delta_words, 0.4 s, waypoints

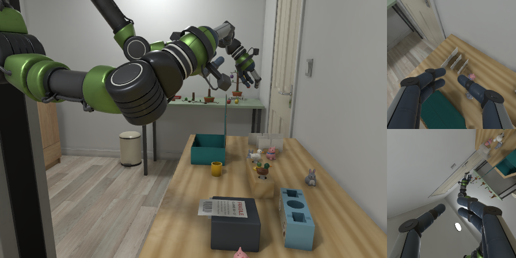R 56 -22 590, 46 -7 89, -52 78 33, 22, tips 0 -20 145, 12 19 147, -12 19 147. L 254 96 1192, 43 77 47, 53 20 -82, 22, tips 0 20 146, 12 -19 146, -12 -19 146. Base. Camera 423, 0 24 97, 100 -1 0

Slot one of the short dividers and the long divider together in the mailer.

R away 1 tipaway 0 open 1t500500500i500500500m500500500 L away 1 tipaway 0 open 1t500500500i500500500m500500500 B487609439
